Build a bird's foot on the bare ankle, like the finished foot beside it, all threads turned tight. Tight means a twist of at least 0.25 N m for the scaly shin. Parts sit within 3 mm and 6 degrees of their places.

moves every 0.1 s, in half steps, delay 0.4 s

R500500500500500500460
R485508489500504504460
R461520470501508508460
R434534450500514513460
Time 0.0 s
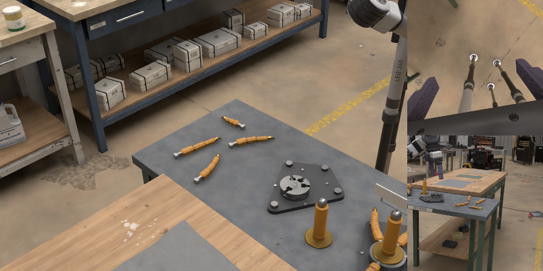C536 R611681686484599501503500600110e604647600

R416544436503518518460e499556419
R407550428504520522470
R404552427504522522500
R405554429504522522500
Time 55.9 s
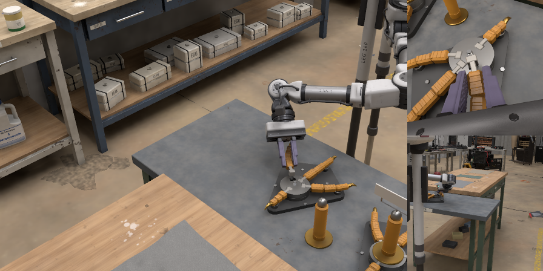C536 R545739539503558419400501497021e630696565

R501510497e502496499
R503510497e504490499
R503508497e502494499
R502508499e502492499
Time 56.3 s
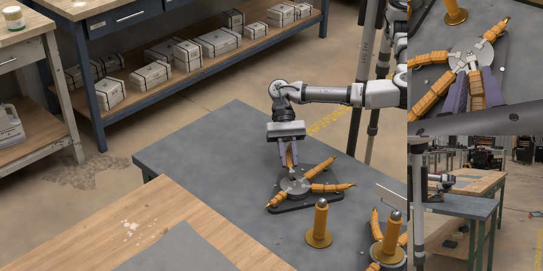C536 R545740539503558418400501497021e630696565

R500508500e500490500
R500504500e497482499
R504502500e499480498
R501500502
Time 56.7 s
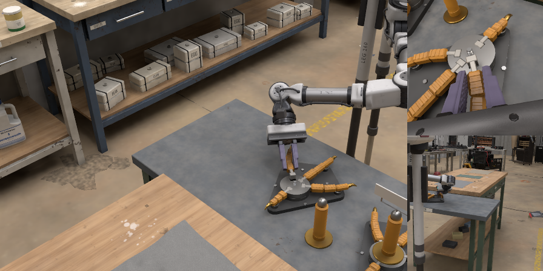C536 R545742538503558418400501497021e630695565

R496498500
hold
R498502501
R501506502
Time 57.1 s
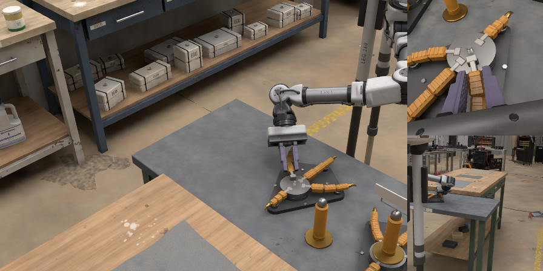C536 R546743538502558418400501498021e630692565

R501510502
R501510502
R501510502
R501510502
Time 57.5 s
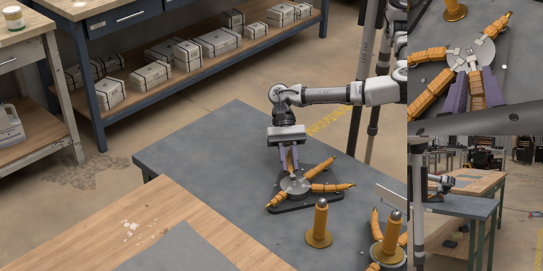C536 R545743538503558418400501497021e629692565

R501510502
R499506503
hold
hold
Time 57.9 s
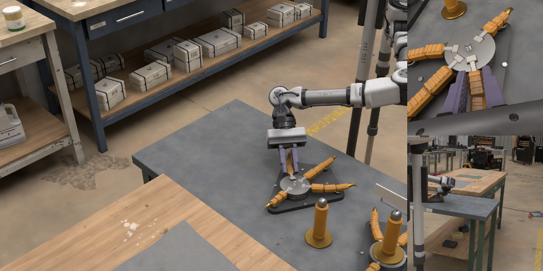C536 R545745538503558418400501497021e629693565

R500500500
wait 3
R500502500500500500521
R498504501e496490500
Re494488502
R499504503
hold
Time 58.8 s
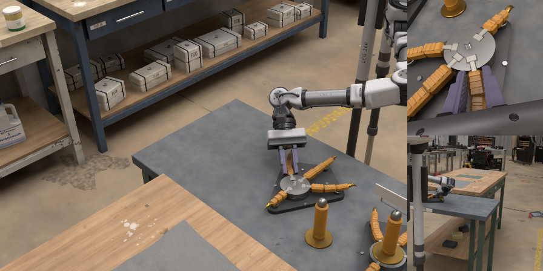C536 R545746538503558419400501497021e629693565

R502500499498500501500
hold
hold
hold
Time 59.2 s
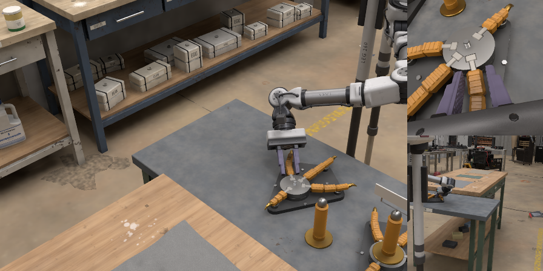C536 R545747538503558419400501497038e629692565

R500468500
R500436500e497434503
R500428500e500428504
R498440501e500454504
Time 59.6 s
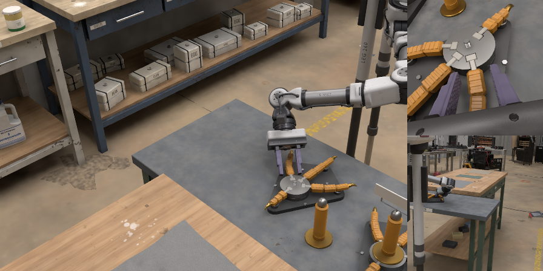C536 R545747538503558418400501497042e629692565

R500468500
hold
hold
hold
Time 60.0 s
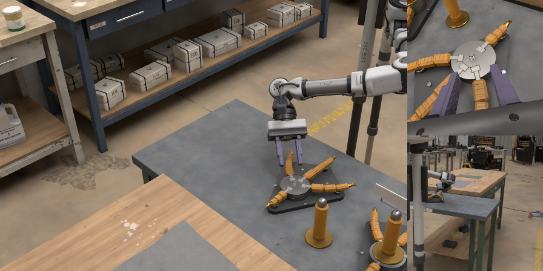C536 R545736538502558418400501497042e629682565

B504501500
B515504500
B529508500
B543512500
B552515500
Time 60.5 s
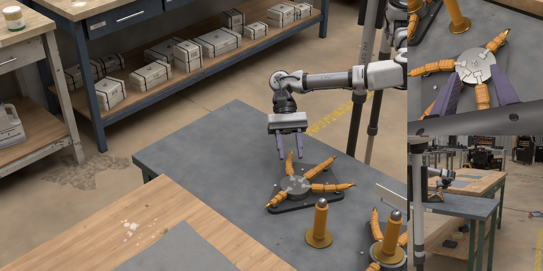C536 R545732538503558418400501497042e630680566

B555515500
B551514500
B543512500
B530509500
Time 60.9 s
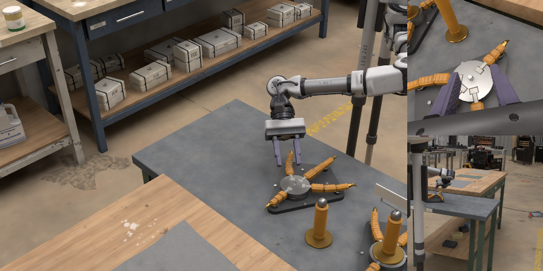C536 R542732528503558418400501497042e626680555

B515504500
hold
hold
hold
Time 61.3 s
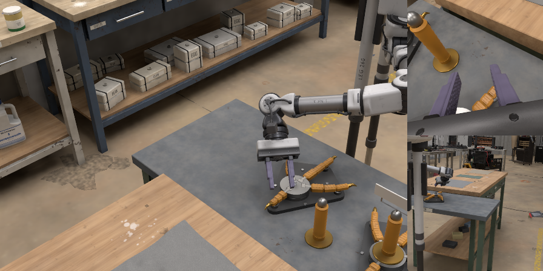C536 R534733506503558419400501497042e619680533

hold
hold
hold
R510478492511498500514
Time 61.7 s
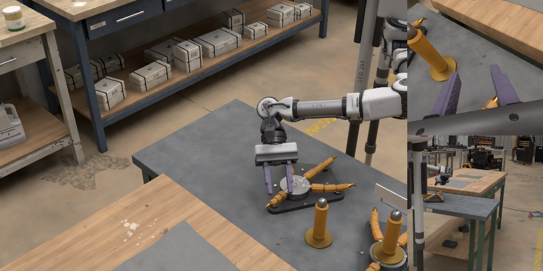C536 R533732503503558418400501497042e617680530

R520454480524496502500
R533436468536492504500
R541434461546492504500
R544444458553492506500
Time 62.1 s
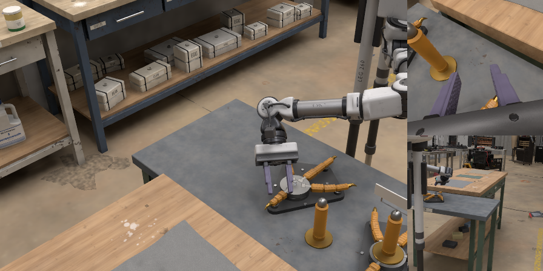C536 R533732503503558418400501497042e617680530

R544460458554490507500
R544478458554490507500
R543488460554490507500
R541496461550490507500
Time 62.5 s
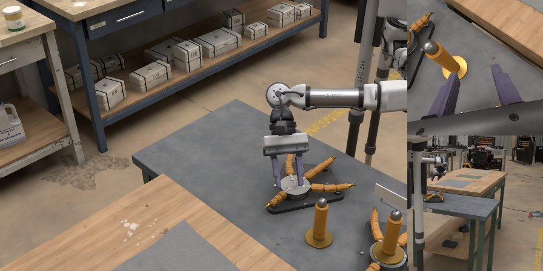C536 R539720496505576435400500493053e626675528

R538502464543492507500e500506500
R531506469534494506500e496498501
R525506476526496505500e494494502
R514504486514498503500e496500501
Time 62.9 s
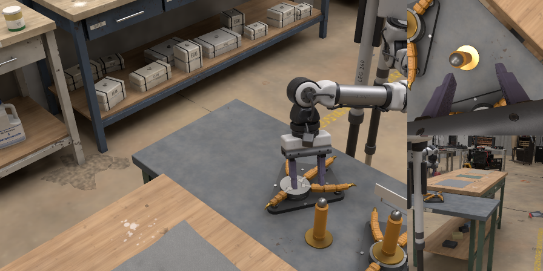C536 R549714487504596471401500485056e632676527

hold
hold
hold
R500522504
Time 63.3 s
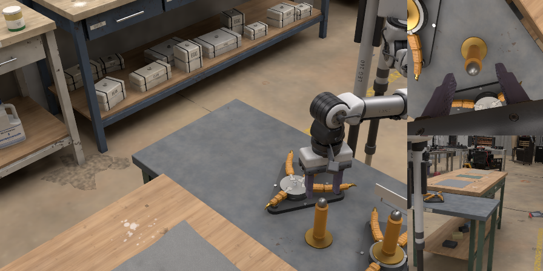C536 R556715481500600498402500481056e630677527

R500546511
R499566513
R498572511
R499566509500498500500
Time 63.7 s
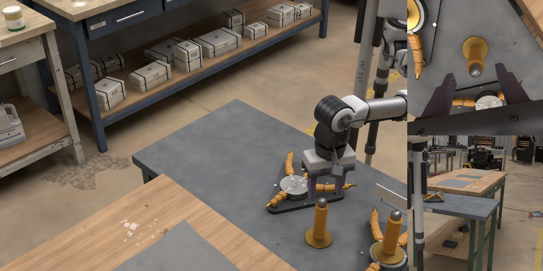C536 R556715480500600500402500480056e630677527

R500554504
R501540502
R500526500
R500514500
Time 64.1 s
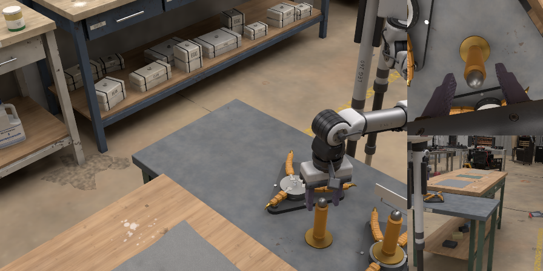C536 R556727483500600500402500480056e634683526

hold
hold
R500500500500500500460
R500500500500500500460
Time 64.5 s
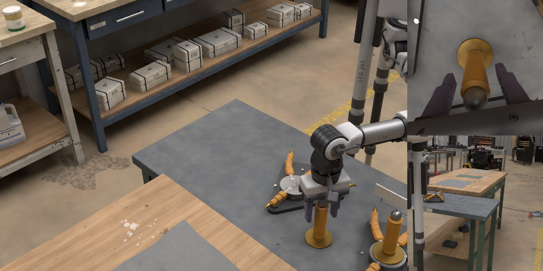C536 R556737483500600500402500479056e635688526

R500500500500500500460
hold
R500500500500500500460
R500500500500500500469
hold
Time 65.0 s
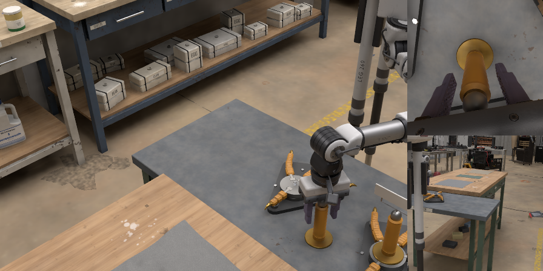C536 R556737483500600500402500479051e635688526

hold
R500470500
R500440504500504500500
R495416527498522501500
R488414554498544501500
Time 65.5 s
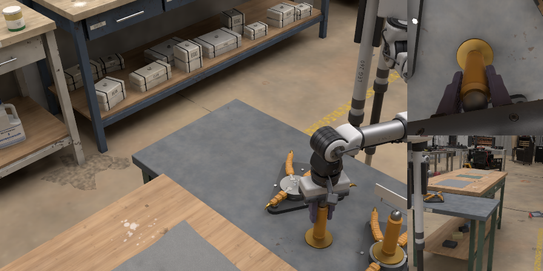C536 R556737483500600500402500479031e635688526

R482438582500562500500e512462504
R476468601500574500500e510468503
R476488612500580500500
R476494612500578500500
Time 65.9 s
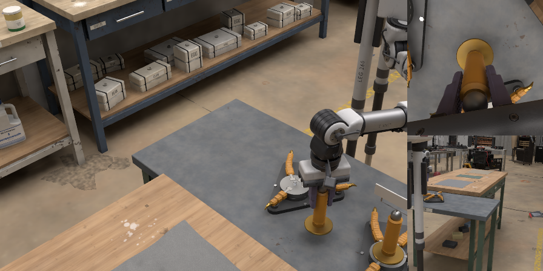C536 R555725487500600500400500490031e635683526

R477500598500568500500
R482504582500554500500
R487506561502538499500
R491504540502524499500
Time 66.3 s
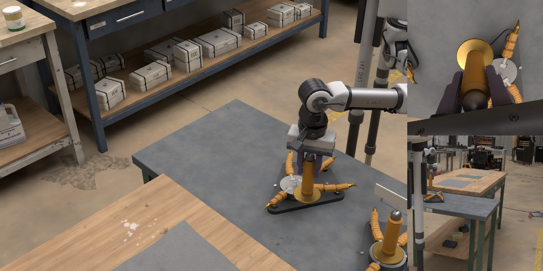C536 R551719509500600500410500543031e637677527

R495500521500512500500
R498498507
hold
hold
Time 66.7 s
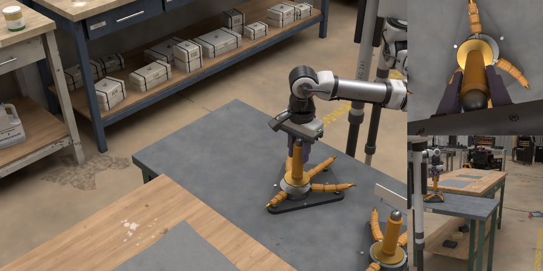C536 R547720524500600500431500572031e636678527

hold
R500500500
R500504500
R501508502
R501508502
R500508500
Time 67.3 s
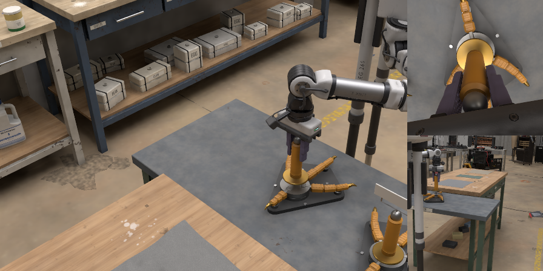C536 R547720526500600500434500575031e636678527

R500508500
R500510500
R500508500
R500508500
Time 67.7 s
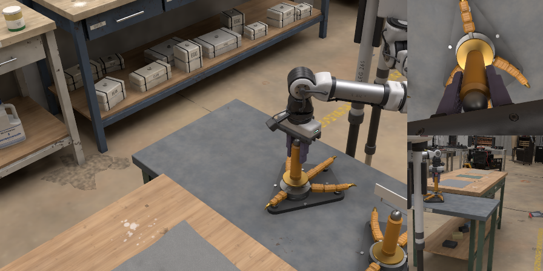C536 R547722526500600500433500575031e636679526

R501508502
R500508500
R500506500
R500498500
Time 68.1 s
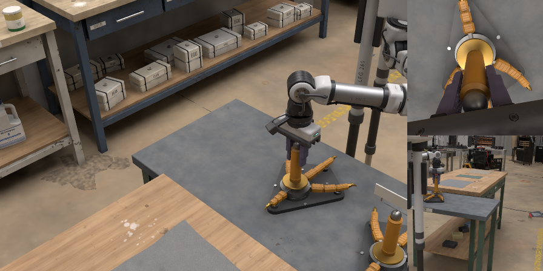C536 R547725526500600500433500575031e636680526

hold
hold
hold
hold
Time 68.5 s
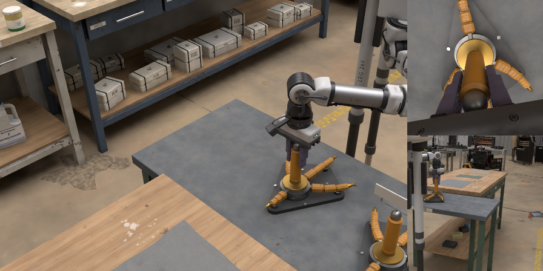C536 R547726526500600500433500575031e636681526

hold
R501498502500546500500
R501498502500590500500
R501498502500608500500
R501498502500610500500
R501498502500612500500
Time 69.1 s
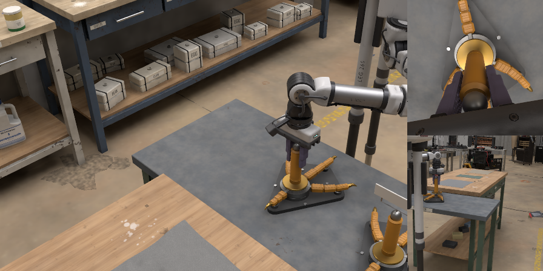C536 R547726526500600500433500575031e636681526

R501498502500612500500
R501498502500610500500e507484502
R501498502500610500500
R503498501501612502500
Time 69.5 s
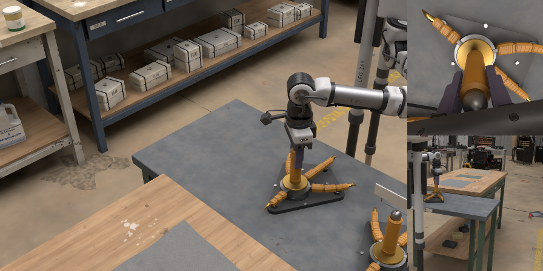C536 R547726526500600500500500600031e636682526

R503498503501612502500
R503498503501610502500
R503498501501610502500
R503498501501612502500
